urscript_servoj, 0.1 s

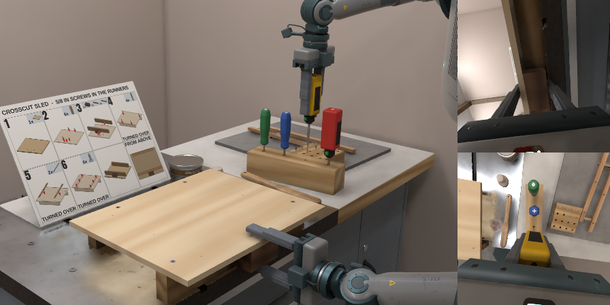R joints 55 91 -69 126 -99 77 66, 388 -512 219, 2 -1 -100, -50 -87 0, 42. L joints -23 -7 -12 98 -70 24 146, 464 -29 43, 85 -53 0, 0 0 -100, 70. Torso joints 909. Base. Camera 310 1064 624, 18 -93 -32, -98 -19 1
servoj([0.9607, 1.5965, -1.2073, 2.1935, -1.7300, 1.3493, 1.1437]) # right
rq_move(172) # right
servoj([-0.4090, -0.1277, -0.2135, 1.7143, -1.2223, 0.4237, 2.5459]) # left
rq_move(116) # left
set_torso([0.909])
set_base([0.000, 0.000, 0.0000])

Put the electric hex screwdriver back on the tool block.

servoj([0.9475, 1.5846, -1.2182, 2.1792, -1.7471, 1.3317, 1.1438]) # right
rq_move(192) # right
